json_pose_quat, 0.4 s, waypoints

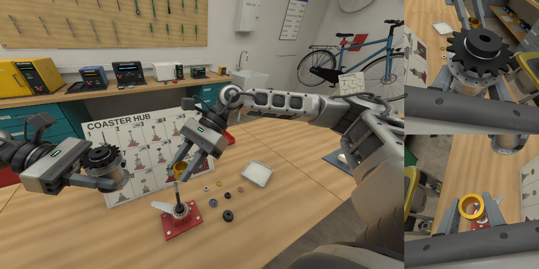R 336 -91 228, -19 74 -64, 97 24 0, 37. L 390 43 236, -37 -85 -37, -92 40 0, 48. Base. Camera 119 -40 477, 74 -38 -56, -45 -89 0
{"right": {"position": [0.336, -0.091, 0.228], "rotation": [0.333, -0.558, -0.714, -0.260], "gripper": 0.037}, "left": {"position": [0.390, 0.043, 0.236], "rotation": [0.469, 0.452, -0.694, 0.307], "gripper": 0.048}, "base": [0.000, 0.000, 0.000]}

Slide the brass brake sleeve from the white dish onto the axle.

{"right": {"position": [0.336, -0.073, 0.214], "rotation": [0.332, -0.559, -0.713, -0.262], "gripper": 0.025}, "left": {"rotation": [0.469, 0.452, -0.694, 0.308], "gripper": 0.038}}
